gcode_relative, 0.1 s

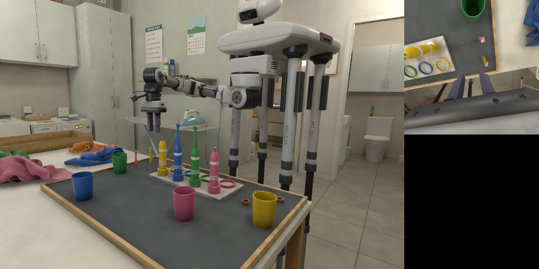R 581 -212 176, 0 1 -100, 17 -98 -1, 32. Base. Camera 1090 669 333, -65 -74 -17, -75 66 2

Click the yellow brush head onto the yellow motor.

G91 G1 X-2.3 Y-11.8 Z-15.7
